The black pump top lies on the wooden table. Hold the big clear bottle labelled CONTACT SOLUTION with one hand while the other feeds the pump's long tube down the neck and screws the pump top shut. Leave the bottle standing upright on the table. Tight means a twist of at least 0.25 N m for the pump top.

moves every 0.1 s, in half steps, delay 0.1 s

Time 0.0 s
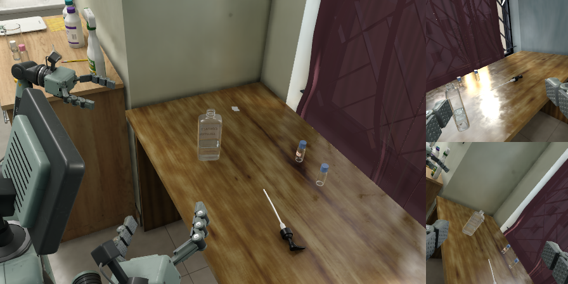C538 R486628359510507599591459493116e498700264 L428655488596514476477493403116e352725476

hold
L507506497
L517514494504500503500
L537530489509498505500
L558546482512498506500
L570556476514498507500
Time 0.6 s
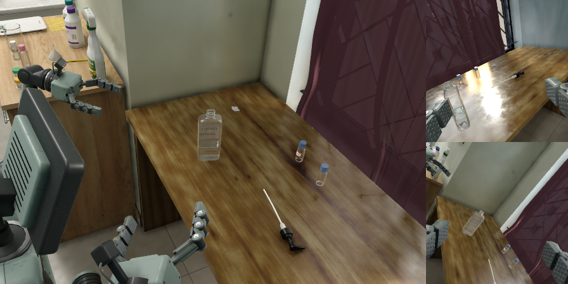C538 R486628359510507599591459493116e498700264 L435660486596517478478497403116e352726475

L578558472518498509497
L581556470518500509500
L580556469518500509492
L582554468519498511500
L584550467519498511487
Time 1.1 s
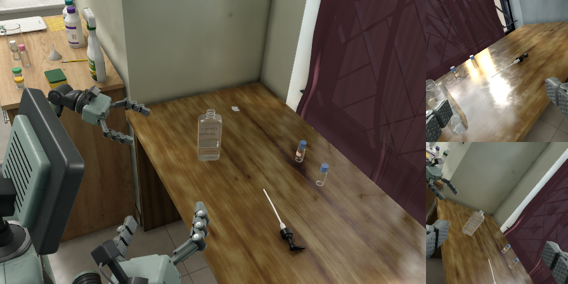C538 R486628359511507599591459493116e498700264 L457676478594529482478511403115e352728473

L586548466519500511500
L587544463519502513494
L577536466519502511500
L564528472515500508500
L557524475514500507500
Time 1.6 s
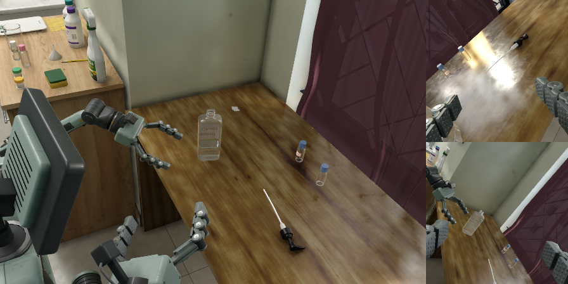C538 R486628359511507599591459493116e498699264 L479688468590542487475525407098e354711486

L551522478512502507494e542446538
L549520481512502507500e572500521
L551516480512502507500e596544507
L552516475513502509493e606548500
L565520469515502513500e621534498
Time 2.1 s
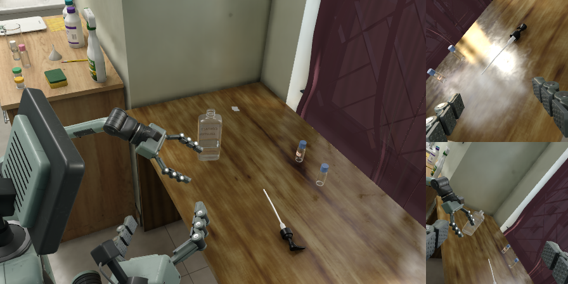C538 R486628360511507599591459493116e498699264 L494693462586550492471535411090e370705494

L581522461520504515491e641522493
L589520455524506517500
L589518454525506519490
L588514452525508519500
L588512452526510521489
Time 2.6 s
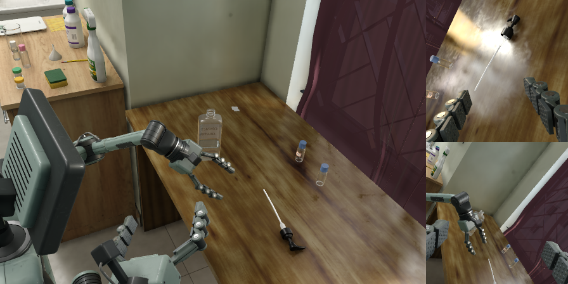C538 R486628359511507599591459493116e498699264 L517699450576564500460547421070e409709491

L587510454524510522500
L583508456525510524489
L575506458525512524500
L570504460523514525495
L563506466521514525500
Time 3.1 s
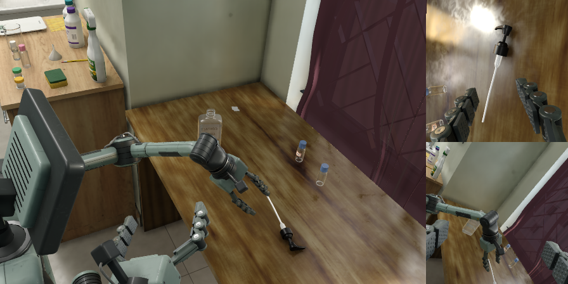C538 R486628359511507599591459493116e498699264 L540702438560579510441552439052e441697478

L558508468520514524500
L551510472518514525500
L543512475519514526500
L535516481517516527500
L530520484516516528500
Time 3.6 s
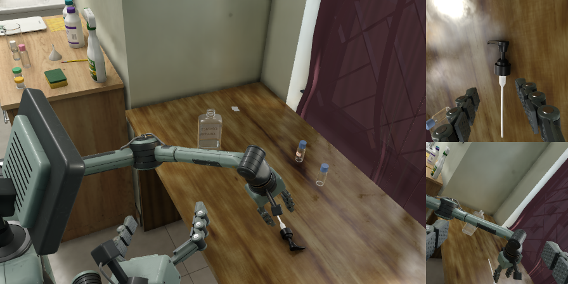C538 R486628359511507599591459493116e498699264 L554704429540589520421545458052e460682460

L523526492515516526500
L515528495512516525500
L508524498507512519500
L503518501505508511500
L501510502503504505500
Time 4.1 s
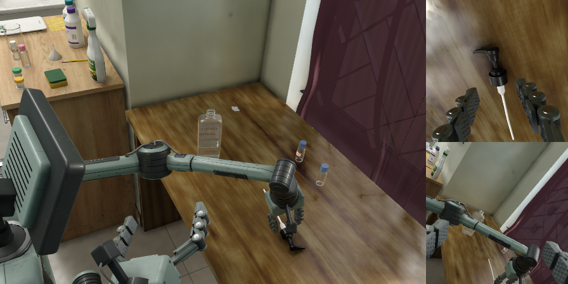C538 R486628359511507599591459493116e498699264 L558710427522594526408529474052e469674443

hold
hold
hold
L502510504500500500495
L504524509500500500489
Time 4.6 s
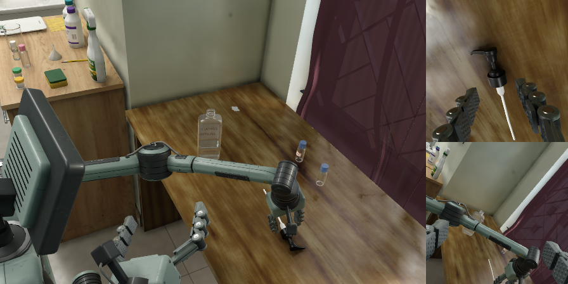C538 R486628359510507599591459493116e498700264 L558711427521594527407527475052e469674442

L509538514
L510544515500498500500
L508542512
L507536510
L506526508e500518496
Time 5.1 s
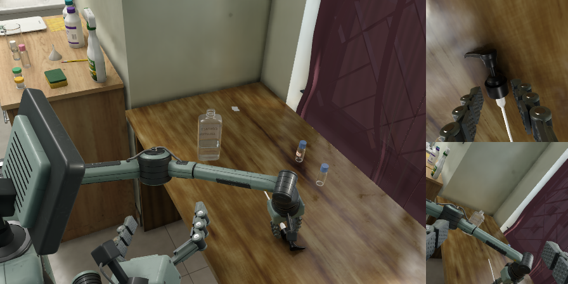C538 R486628359510507599591459493116e498700264 L561722431520594527407527475041e469678442

L504516505
L503506501
L500502500
L500502500500500500482
hold
hold
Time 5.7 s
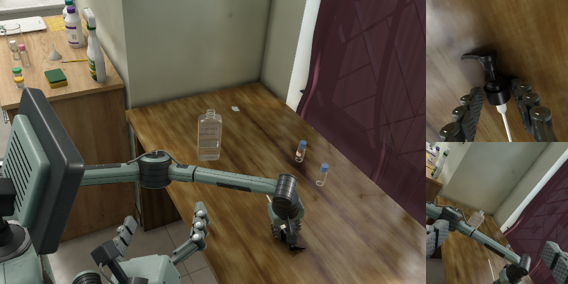C538 R486628359510507599591459493116e498700264 L561725432520594527407527475040e469680441

hold
hold
hold
hold
hold
L498484501
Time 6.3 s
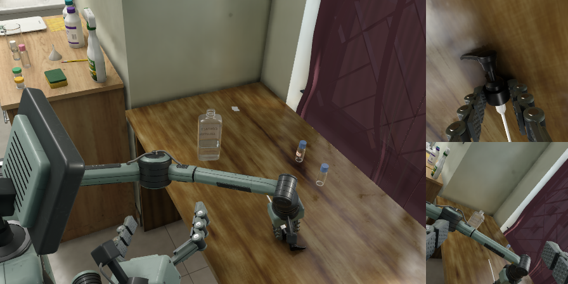C538 R486628359510507599591459493116e498700264 L561725432520594527407527475031e469680441

L498466501
L497438504500496496500
R501500502 L495414509501488488500
R504502514 L489402519500482482500
R510504531 L483400524499478479500
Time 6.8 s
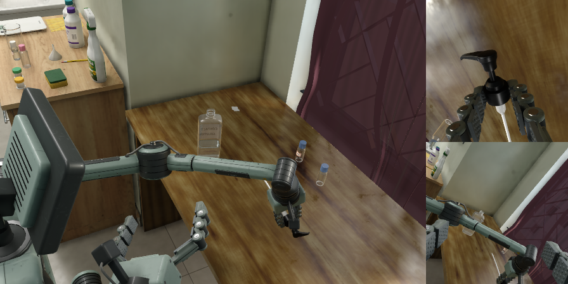C538 R486628360510507599591459493116e498700264 L561712433523593528410532471031e468675444

R521508559499498503500 L478406533497474475500e478480548
R530512581 L472412540497474475500
R533516593499500503500e521458503 L469418548497476475500
R534518595500500504500e539468535 L465422552494476474500e458474562
R535518596500498504500 L460428556493476472500e453474569
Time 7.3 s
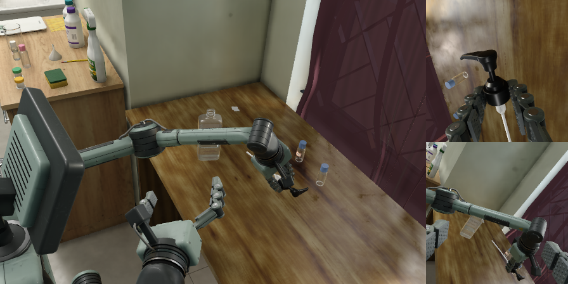C538 R493632380509509599592461495116e500691264 L553684444540585534431552449031e462669458

R532520600500498504500 L458430560493476472500e448476567
R530524601500498504500 L455438563492476473500e444478564
R530526601500498504500 L452440567490478474500
R529526599500500504500 L449442571490480474500
R527528600500500504500 L448444573489480472500
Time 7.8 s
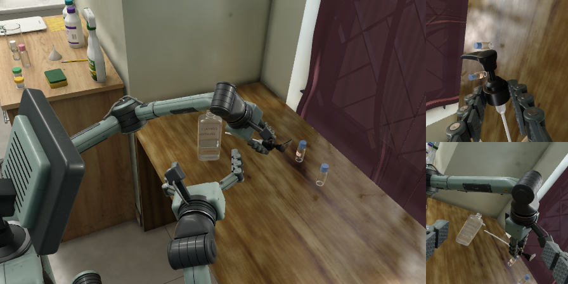C538 R502638407506509599594465498116e514692286 L540666462554575537461562432031e447663476

R527530598500498504500 L448448573489480472500
R527534598498498505500 L448450573489480472500
R524536597498498505500 L448450573486480471500
R519538597498498505500 L448452573486482471500
R519542597499498507500 L449456571486484471500
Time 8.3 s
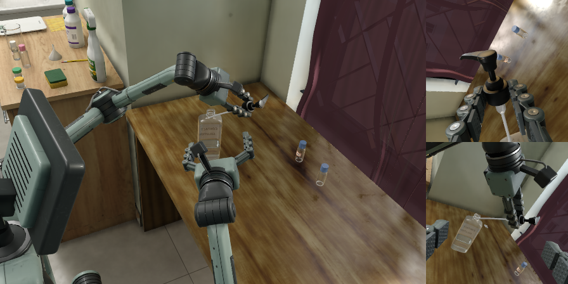C538 R509647435503511599595470501116e519697309 L525651482567563540492560420031e430665490

R519546595499498507500 L450458568485484469500
R515550592499498507500 L451458565484486470500
R511552592497498508500 L455460563484486470500
R507556590497498508500 L458464560484488470500
R504562589498498510500 L460466556482488471500
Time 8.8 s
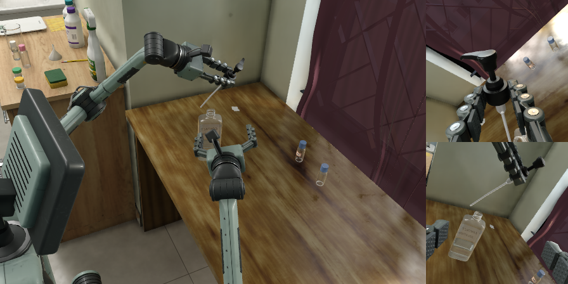C538 R513661461499514599597476504116e517701329 L512639501577548542520545413031e412670498

R500568584498496510500 L465470548482490471500
R494572580496496511500 L470474543481490469500
R489574576495496513500 L473478537481490469500
R483576572495496513500 L477482531481492469500
R478576566494494516500 L485488520482494471500
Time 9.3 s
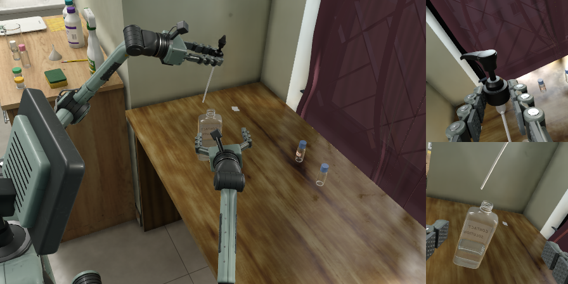C538 R512680483493517598599487509116e511707345 L503632513585532542538520410031e399676501

R475570560492494517500 L490494516483496473500
R480550547493496514500 L495498509486496480500
R487528533494496512500 L497500504492498488500
R494510516
L500500500499500498500
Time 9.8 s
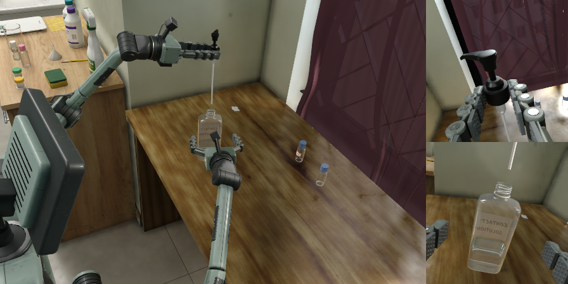C538 R507694496486521597599500514116e505710357 L501631516588521542543501410031e392681502

hold
hold
R498502514500500500492
R495504531500500500484
R491506551
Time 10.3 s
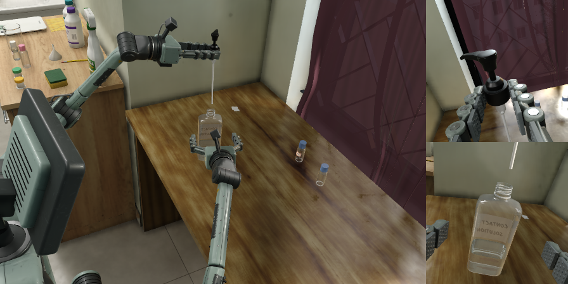C538 R507694498486521597599500514116e504709358 L501631516588520542543500410031e391681502

R490508562
R490510562
R493512554
R495508540
R496504524
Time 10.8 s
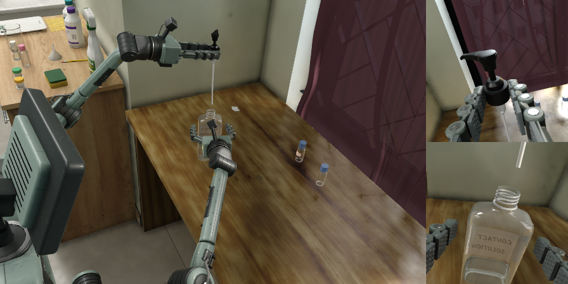C538 R504697514486521597599500515100e497704372 L501631516588521542543500410031e391681502

R498502510
hold
hold
R500500500500502500468
hold
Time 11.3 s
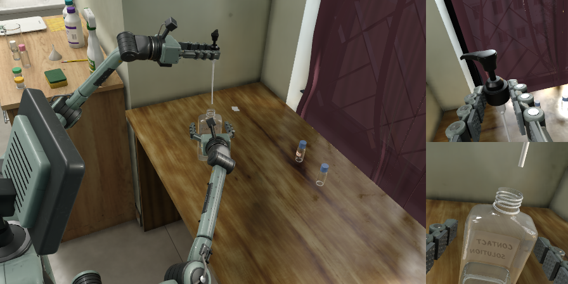C538 R504697516486521597599500514100e495703375 L501631516588521542543500410031e391681502

hold
hold
hold
hold
hold
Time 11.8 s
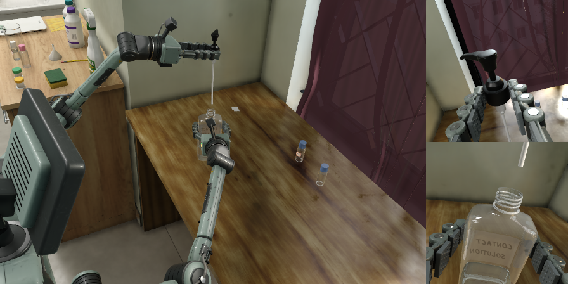C538 R504697516487521597599500513077e495703375 L501631516588521542543500410031e391681502

hold
hold
hold
R500500500500498500490 L498508501
L498516501
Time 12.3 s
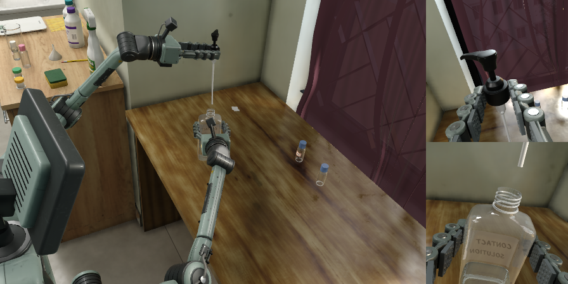C538 R504697516487521597599500514075e495703375 L501631516588521542543500410031e391681502

R500500500500500500500 L496528502
L498538501
L498550501
L500556500
L502560499
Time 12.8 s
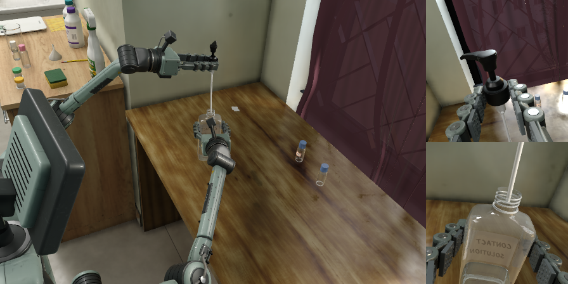C538 R504697516486521597599500514075e495703375 L500641516588520542543500410031e385685501

L502564499
L501568497
L500572500
L500574500
L502576499
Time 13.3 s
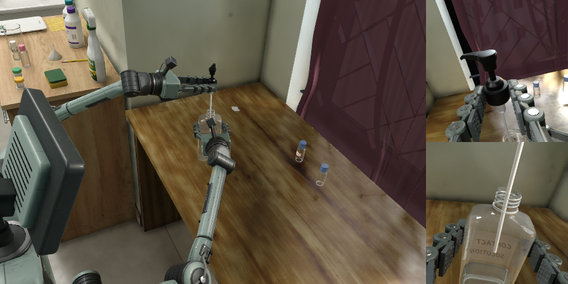C538 R504697516486521597599500514075e495703375 L501660516589520542543500410031e374690500

L502576499
L500572500
L500550500
L500526500
L500510500
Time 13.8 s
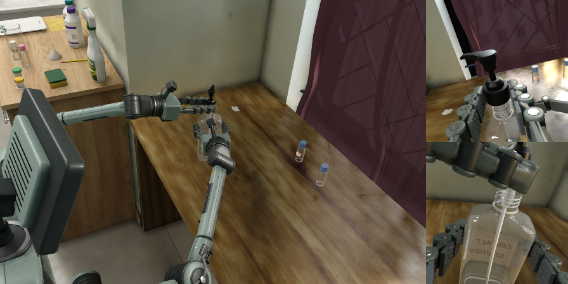C538 R504697516486521597599500514075e495703375 L501677516589520542543500410031e367693498

hold
L500500500
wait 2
L502504499
L502508499
L500512500
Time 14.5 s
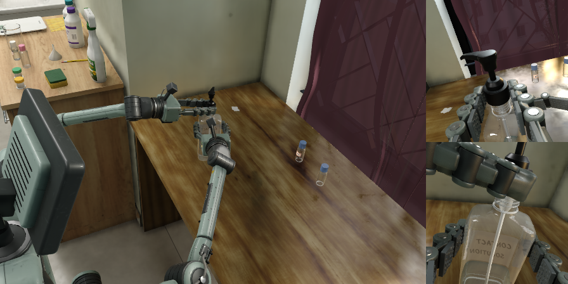C538 R504697516486521597599500514075e495703375 L501679515588521542543500410031e367694497

L500514500
L500510500
hold
hold
L500506500
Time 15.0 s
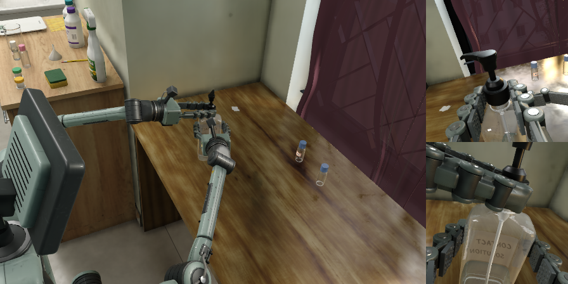C538 R504697516486521597599500514075e495703375 L501681515589520542543500410031e366694497

L500510500500500500540
L500508500500500500540
L500502500500500500540
L500500500500500500540
L500500500500500500540
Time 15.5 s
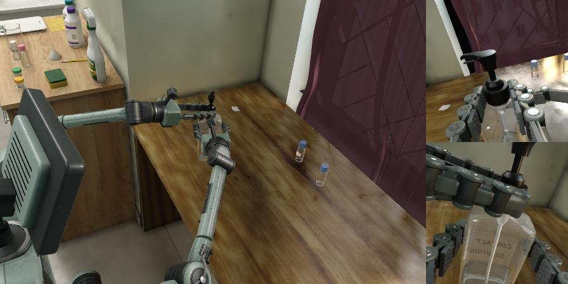C538 R504697516486521597599500514075e495703375 L501682515588520542543500410032e366695497

L500500500500500500540
L500500500500500500540
L500500500500500500540
L500500500500500500536
hold
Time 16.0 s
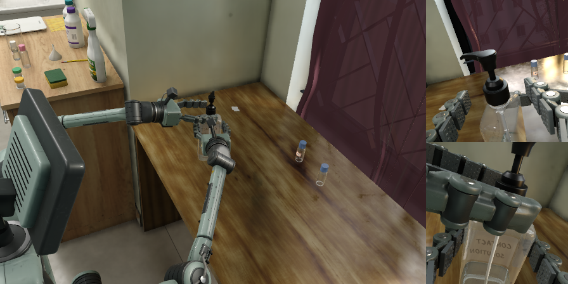C538 R504697516486521597599500514075e495703375 L501682515588521542543500410079e366695497

hold
hold
hold
hold
hold
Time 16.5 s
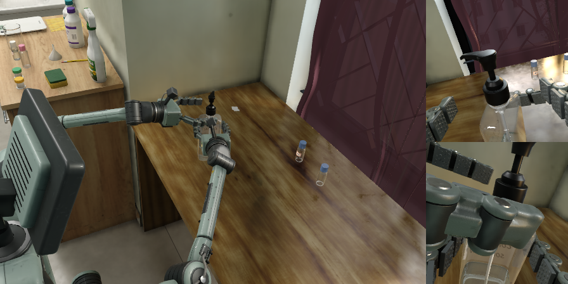C538 R504697516486521597599500514075e495703375 L501682515588521542543500410106e366695497

L500498500
hold
L500498500498500505500
L501498502494500512500
L501496502491500518500
L501498502486500527500
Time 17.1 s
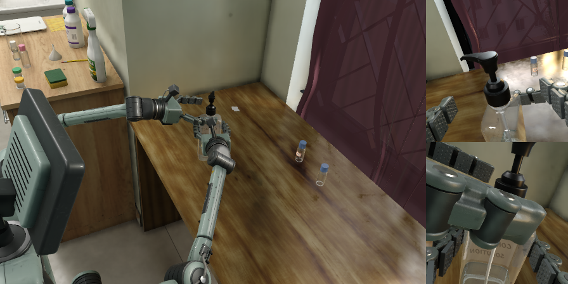C538 R504697516486521597599500514075e495703375 L501682516587527541543500410106e367694498

L503496501484500532500
L504496498485500534500
L502498499485500534500
L503496501485500534500
L503496501485500534500
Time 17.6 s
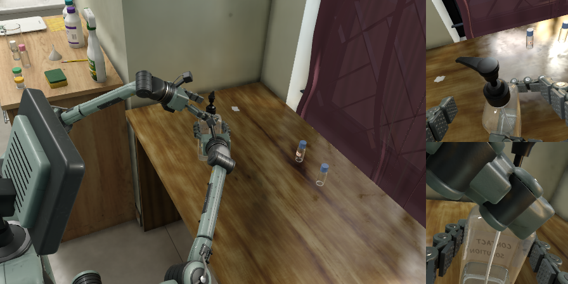C538 R504697516486521597599500514075e495703375 L502681516574558535543500410106e383692500

L503498501485500534500
L504498503483500535500
L504498503482498533500
L503498501484498532500
L503500501485500534500
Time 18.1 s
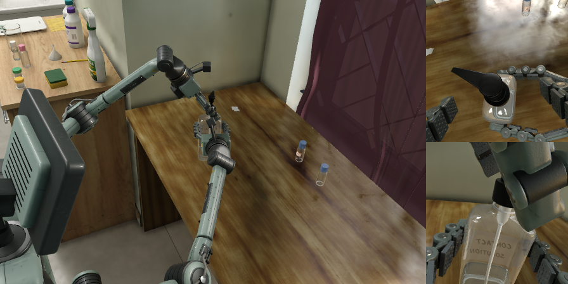C538 R504697516486521597599500514075e495703375 L503680516551583523543499410106e404684500

L504500500485500534500e560444487
Re500500500 L504498500485500534500e549432486
L504498503487500533500e549428481
L504500503487500533500e548432475
L504500503486498531500
